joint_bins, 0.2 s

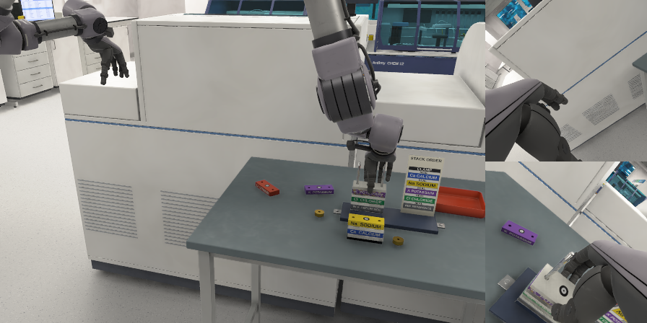R joints -13 20 80 28 -31 -12, 369 -407 102, 0 0 -100, 100 5 0, 37, tips 15 23 124, 23 75 125, 5 75 125, -13 74 122, -33 72 109. L joints -21 44 126 25 -62 28, 397 395 359, 0 0 -100, -100 0 0, 96, tips 15 12 123, 26 -105 124, 5 -106 125, -16 -106 122, -40 -102 103. Torso joints 788. Base. Camera -784 -376 628, 89 26 -38, 28 -96 -1

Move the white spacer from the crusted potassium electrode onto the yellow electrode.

123 131 140 123 122 137 61 128 127 129 128 127 128 128 126 128 128 128 128 129 125 128 128 128 128 128 128 128 255 128 128 128 128 128 128 128 128 128 128 128 128 128 128 128 128 128 128 128
